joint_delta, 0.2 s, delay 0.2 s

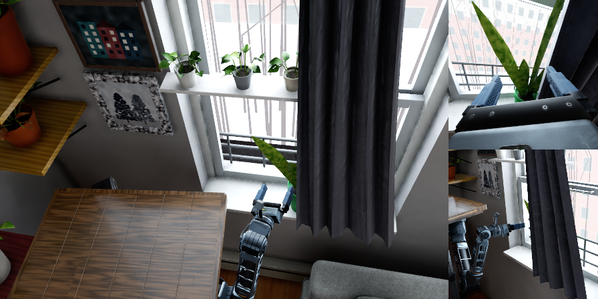R joints 117 45 -25 132 -99 74 -23, 481 -447 1186, 95 -32 -4, -29 -89 35, 94. Torso joints 240. Camera -244 -445 2310, 62 14 -77, 10 -99 -10

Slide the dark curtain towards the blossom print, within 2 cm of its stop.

R463517516448368468701500
